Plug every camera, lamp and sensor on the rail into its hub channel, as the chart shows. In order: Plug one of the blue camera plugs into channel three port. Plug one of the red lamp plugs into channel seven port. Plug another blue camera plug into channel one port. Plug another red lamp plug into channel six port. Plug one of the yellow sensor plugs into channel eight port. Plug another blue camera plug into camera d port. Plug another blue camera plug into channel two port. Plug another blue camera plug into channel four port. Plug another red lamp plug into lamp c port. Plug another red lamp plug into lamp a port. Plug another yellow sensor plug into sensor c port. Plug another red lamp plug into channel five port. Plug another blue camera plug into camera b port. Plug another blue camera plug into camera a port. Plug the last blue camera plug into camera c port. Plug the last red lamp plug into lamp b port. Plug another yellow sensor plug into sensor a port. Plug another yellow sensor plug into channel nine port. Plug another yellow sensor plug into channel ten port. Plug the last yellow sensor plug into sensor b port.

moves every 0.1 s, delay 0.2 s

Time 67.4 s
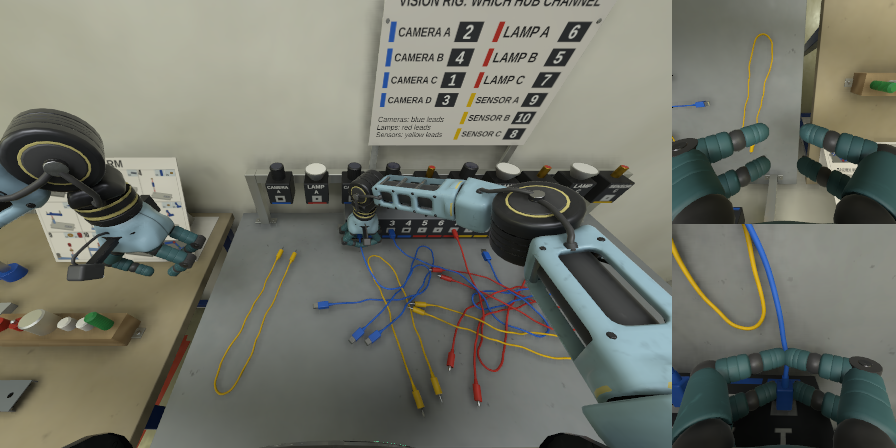C547 R519638356500600503400500496000t519495607i519506607m481513608r481488608e568559301 L429586302500600500400500501025t519521609i519479609m481479609r481521609e376553253 E500547

hold
R501500502t500509492i500486487m500483487r500516487
R501498498t500502497i500494494m500490493r500509493
R502489492t500490500i500507500m500501499r500498499
R505479485499498500500t500487501i500514502m500507501r500492501
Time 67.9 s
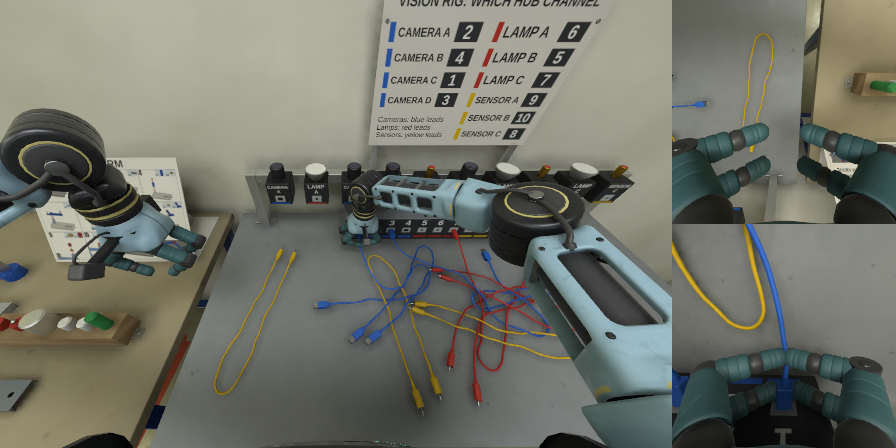C547 R519638356500600504400500496000t519495607i519506607m481513608r481488608e569558301 L429586302500600500400500501025t519521609i519479609m481479609r481521609e375553253 E500547

R518468476499494500500t500486502i500515503m500508501r500492501
R533462469499488500500i500511502m500507501r500493501e545470487
R550469468499481500500t500496501i500504501m500503501r500497501
R560479471498477500500i500501500
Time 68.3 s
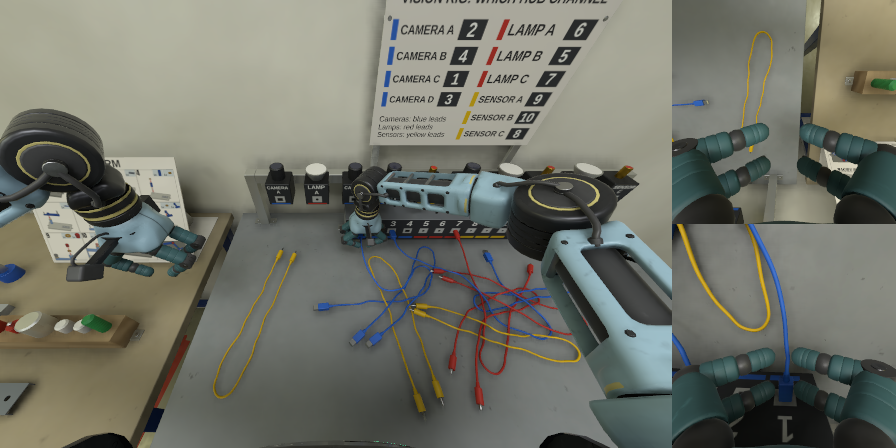C547 R523631349500600504400500492021t519481609i519519609m481520609r481481609e580550297 L429586301500600500400500501025t519521609i519479609m481479609r481521609e376553251 E500547

R565490473497475499500m500499500
R567496474497474499500
R567499473497473499500
R567500473498473499500
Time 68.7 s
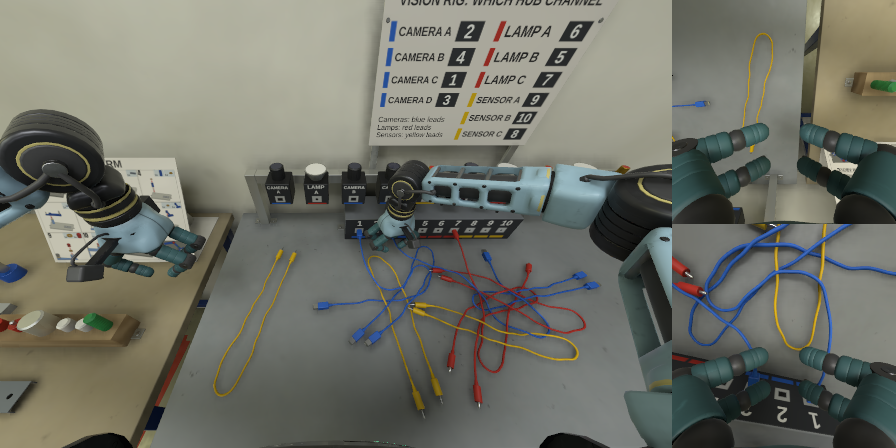C547 R543624340499600503406500465026t519479609i519521609m481521609r481479609e600546287 L429586302500600500400500501025t519521609i519479609m481479609r481521609e375553251 E500547

R567503472498473499500
R567507473498474498500
R561514475498476499500
R552519479499480499500
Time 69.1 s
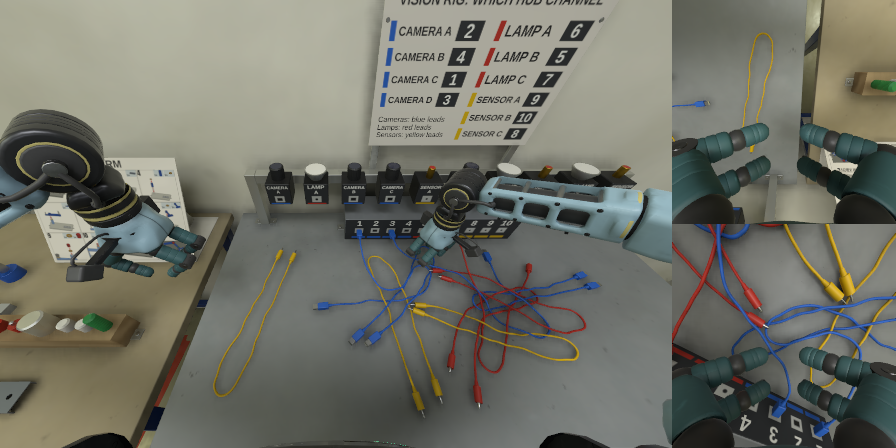C547 R566624331499600501423500436026t519479609i519521609m481521609r481479609e615548271 L429586301500600500400500501025t519521609i519479609m481479609r481521609e375553251 E500547

R535521485499486499500
R518519492e503503494
R507512496
R502506498500499499500
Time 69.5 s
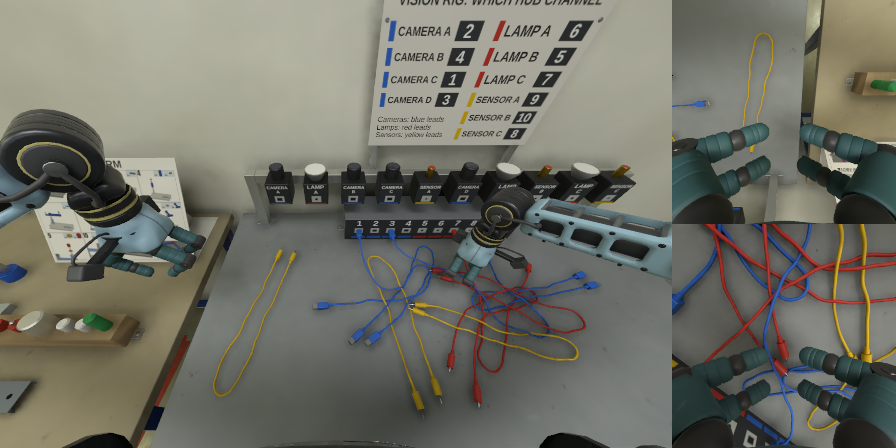C547 R583631324499600500439500421026t519479609i519521609m481521609r481479609e621552262 L429586302500600500400500501025t519521609i519479609m481479609r481521609e375553252 E500547

hold
hold
hold
R499506497500496500500
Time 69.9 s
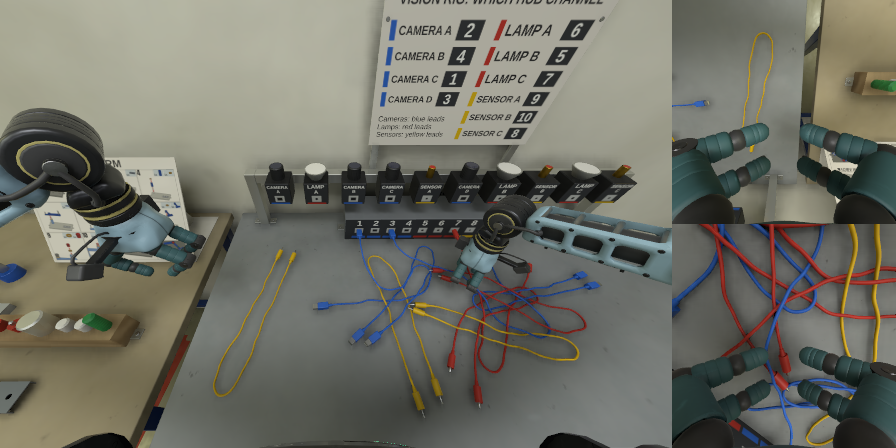C547 R584633324500600500441500420026t519479609i519521609m481521609r481479609e621551262 L429586302500600500400500501025t519521609i519479609m481479609r481521609e375553252 E500547

R497512494500491500500
R497514493500489500500
R497513493500490500500
R498514496
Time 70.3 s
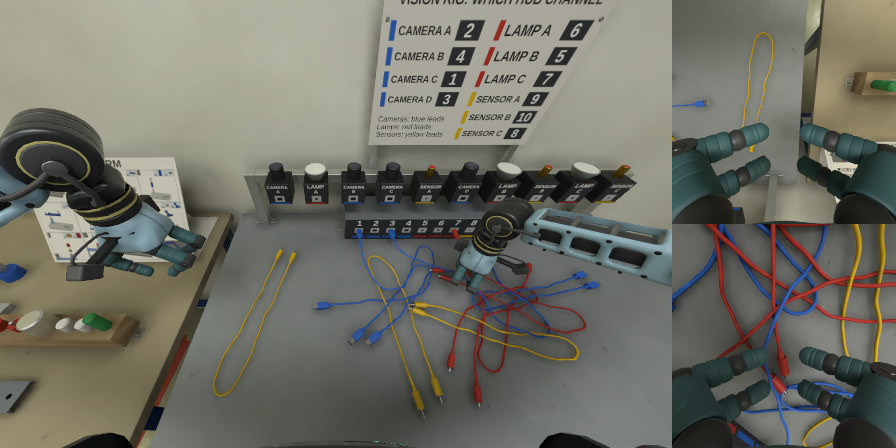C547 R583636323500600500446500416026t519479609i519521609m481521609r481479609e621552263 L429586302500600500400500501025t519521609i519479609m481479609r481521609e375553252 E500547

R499517498
R502518503
R504518506
R503516505
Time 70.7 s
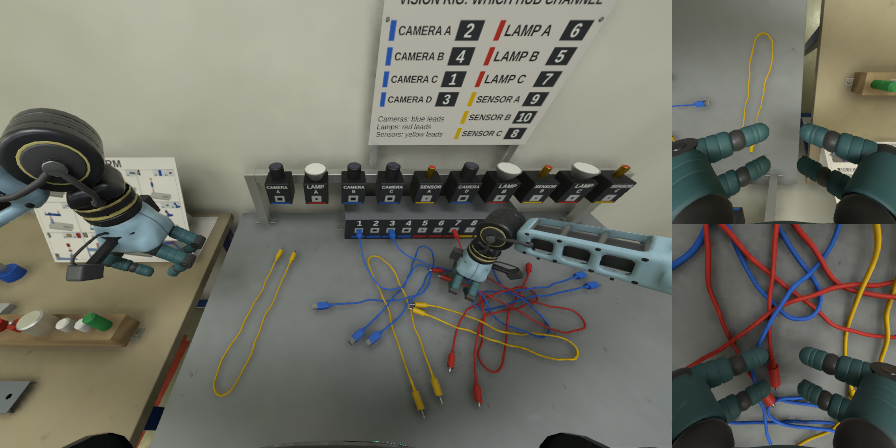C547 R583641322500600499452500412026t519479609i519521609m481521609r481479609e620554264 L429586302500600500400500501025t519521609i519479609m481479609r481521609e375553252 E500547

R502513502
R501508500
hold
hold
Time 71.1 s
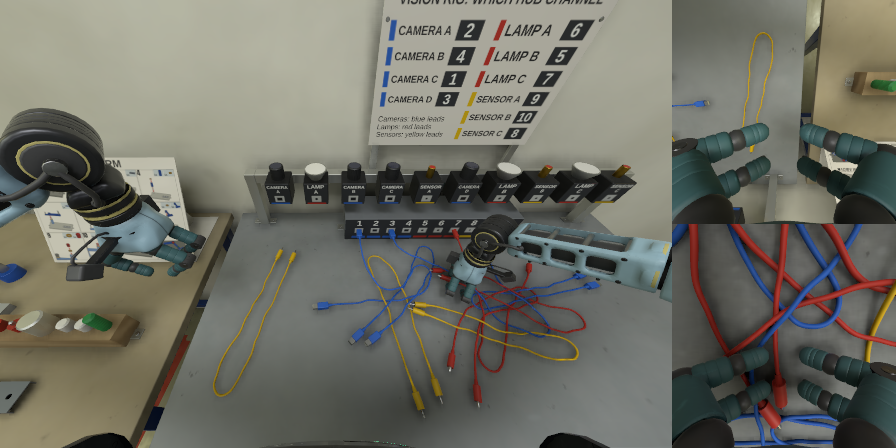C547 R584647324500600500452500412025t519480608i519521609m481521609r481479609e619555266 L429586302500600500400500501025t519521609i519479609m481479609r481521609e375553252 E500547

Rr500501500
hold
Rt500504502i500495500m500495500r500505500
Rt500504501r500505500
Rt500499501i500495500m500495500r500505500
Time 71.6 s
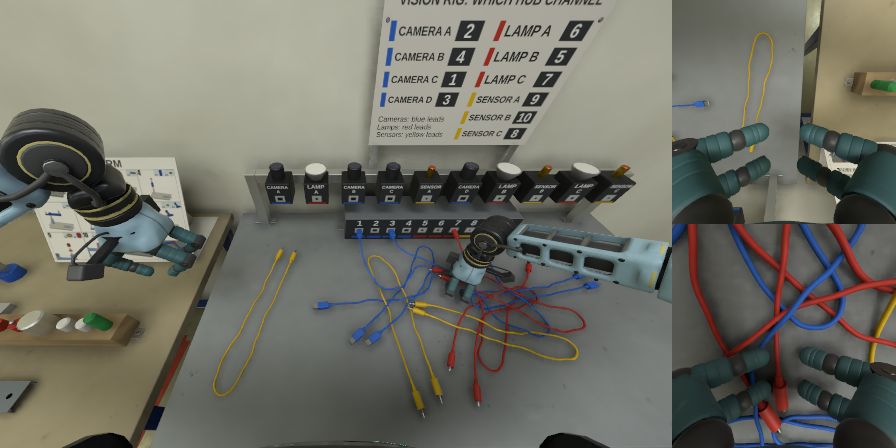C547 R584647324501600500452500412025t519480608i519521609m481520609r481480609e619555267 L429586302500600500400500501025t519521609i519479609m481479609r481521609e375553252 E500547

Ri500495500m500495500r500505500
Ri500495500m500495500r500505500
Ri500495500m500495500r500505500
Ri500495500m500501500r500499500
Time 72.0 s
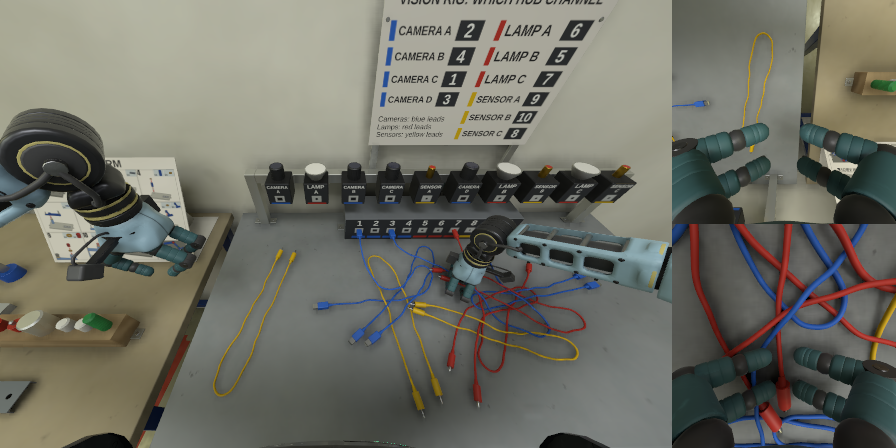C547 R584647324501600500452500412017t519481608i519515609m481514609r481486609e619555267 L429586302500600500400500501025t519521609i519479609m481479609r481521609e375553252 E500547

Ri500495500m500501500r500499500
Ri500495500
Ri500495500
Ri500495500
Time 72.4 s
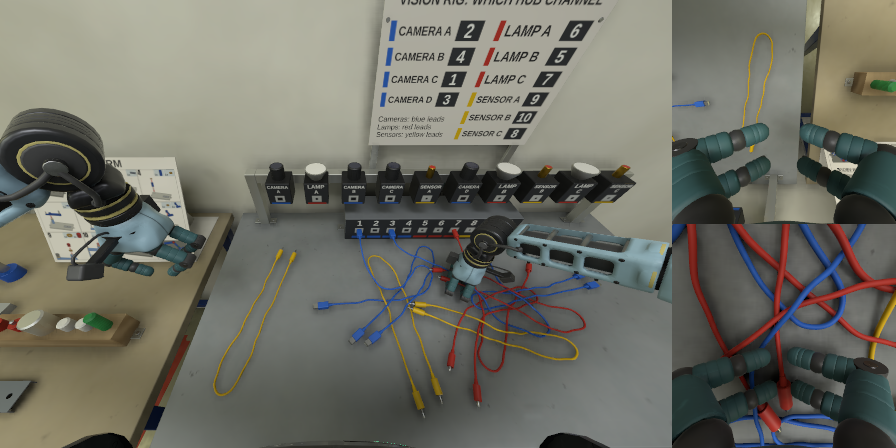C547 R584647324501600500452500413012t518481608i519509609m481514609r481486609e619555267 L429586302500600500400500501025t519521609i519479609m481479609r481521609e375553252 E500547

Ri500495500
Ri500495500
Rt500504499i500494495m500493496r500507496
Rt500509495i500489488m500486489r500515489
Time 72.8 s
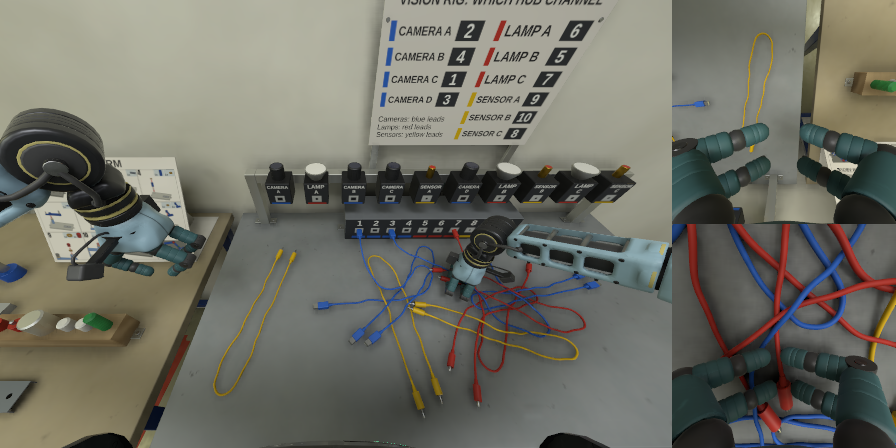C547 R584647324501600500452500413006t518481608i519504609m481514609r481486609e619555267 L429586302500600500400500501025t519521609i519479609m481479609r481521609e375553252 E500547

Rt500513492i500485483m500481484r500519484
R500501498i500486486m500482485r500519484
R500498498t500510493
R500494498m500482485
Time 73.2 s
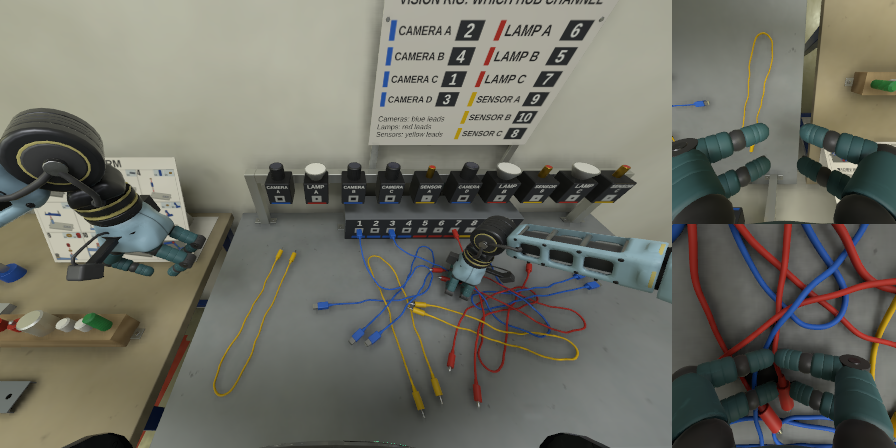C547 R584647324501600500452500412000t519485606i519499606m481511607r481488608e619555266 L429586302500600500400500501025t519521609i519479609m481479609r481521609e375553252 E500547

R500486498t500510493i500487487
R500480499r500519484
R500479499
R500483499
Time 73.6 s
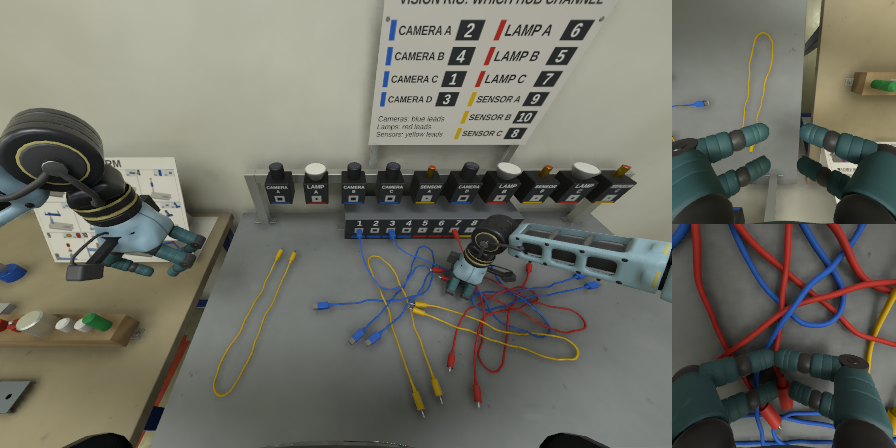C547 R584644324500600500452500412000t518486606i519499606m481511607r481488608e620554265 L429586302500600500400500501025t519521609i519479609m481479609r481521609e375553252 E500547

R499489499
hold
hold
hold
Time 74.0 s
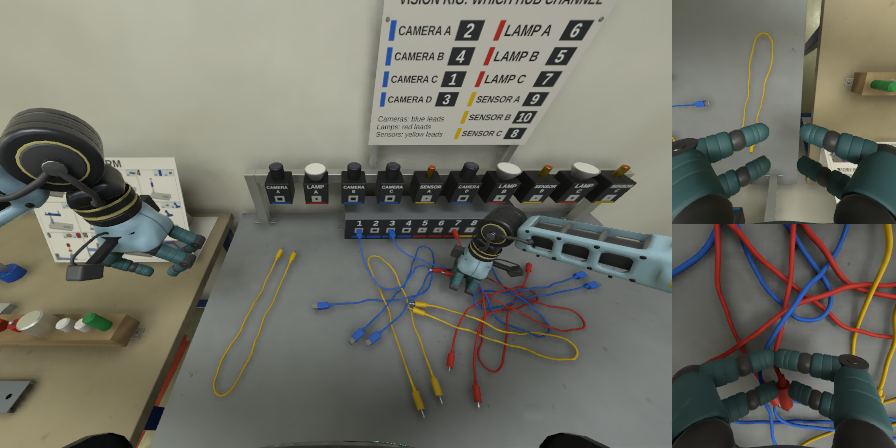C547 R584639324500600500452500412000t518486606i519499606m481511607r481488608e620553264 L429586302500600500400500501025t519521609i519479609m481479609r481521609e375553252 E500547

hold
hold
hold
hold
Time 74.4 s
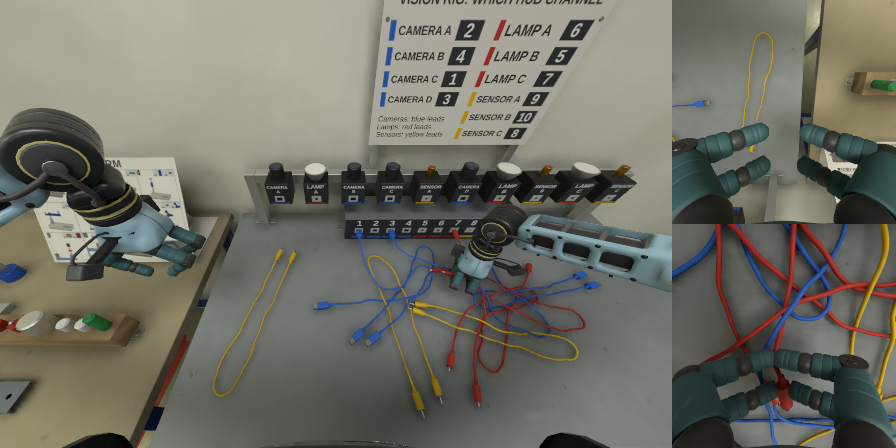C547 R584639324500600500452500412000t518486606i519498606m481511607r481488608e620553264 L429586302500600500400500501025t519521609i519479609m481479609r481521609e375553252 E500547

R500499500
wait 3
R499493503500508500500
R498485508501518501500m500482485e496493506
R497478514501530501500
